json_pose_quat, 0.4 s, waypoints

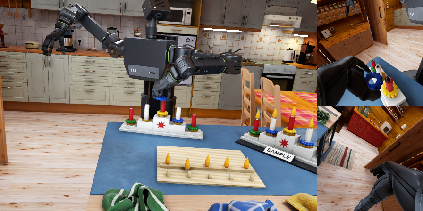R 494 -282 337, 0 0 -100, 100 0 0, 81, tips 13 -10 103, 18 89 104, 3 90 105, -11 90 102, -24 88 86. L 402 242 186, -39 -11 -91, -29 96 0, 31, tips 13 -9 104, 13 -69 105, 5 -37 53, -9 -35 47, -18 -35 43. Base. Camera 1519 724 480, -88 -39 -26, -42 91 7
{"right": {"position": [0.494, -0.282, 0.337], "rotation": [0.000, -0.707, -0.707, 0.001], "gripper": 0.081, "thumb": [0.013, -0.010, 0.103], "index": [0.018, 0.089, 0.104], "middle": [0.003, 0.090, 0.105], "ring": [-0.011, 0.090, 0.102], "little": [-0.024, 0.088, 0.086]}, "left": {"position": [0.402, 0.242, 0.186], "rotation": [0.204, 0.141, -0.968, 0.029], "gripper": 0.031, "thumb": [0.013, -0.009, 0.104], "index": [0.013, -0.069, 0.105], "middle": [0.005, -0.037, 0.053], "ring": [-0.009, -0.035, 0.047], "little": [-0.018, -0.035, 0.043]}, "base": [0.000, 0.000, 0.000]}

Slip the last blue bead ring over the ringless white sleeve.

{"right": {"position": [0.494, -0.282, 0.336], "rotation": [0.000, -0.707, -0.707, 0.000]}, "left": {"position": [0.387, 0.172, 0.174], "rotation": [0.205, -0.137, -0.969, -0.030], "gripper": 0.016, "thumb": [0.013, -0.019, 0.103], "index": [0.013, -0.059, 0.104]}}
